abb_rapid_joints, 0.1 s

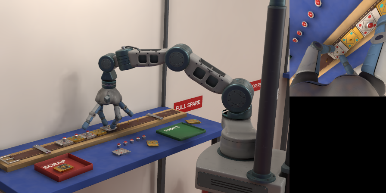R joints 66 -78 54 52 0 74 29, 634 -47 50, 0 0 -100, 96 -29 0, 25, tips 0 -23 155, 125 0 136, 0 21 155, -126 0 136. Torso joints 555. Base. Camera -378 1567 703, 45 -85 -27, -88 -47 2
MoveAbsJ [66.4,-78.0,53.5,52.0,-0.3,74.3,29.0], vmax, fine, tool0;
g_MoveTo 25.0;
Set_thumb [0.0,-23.3,155.1];
Set_index [125.4,0.0,136.3];
Set_middle [0.0,20.7,154.6];
Set_ring [-126.5,0.0,135.7];
Set_torso [555.5];
Set_base [0.0,0.0,0.0];

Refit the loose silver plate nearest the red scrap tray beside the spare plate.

MoveAbsJ [66.6,-78.2,53.9,52.4,-0.3,73.5,29.0], vmax, fine, tool0;
g_MoveTo 10.3;
Set_thumb [0.0,-5.7,146.4];
Set_index [125.7,0.0,136.1];
Set_middle [0.0,-7.4,137.2];
Set_ring [-126.6,0.0,136.0];
